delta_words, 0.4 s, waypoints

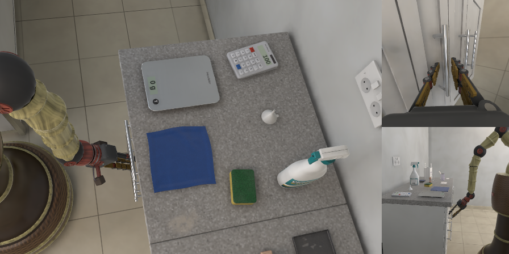R -47 1280 363, 62 78 13, -76 63 -16, 34. Camera 1315, 12 92 36, 99 -12 0

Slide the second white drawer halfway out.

R right 0 tipaway 0 close 34
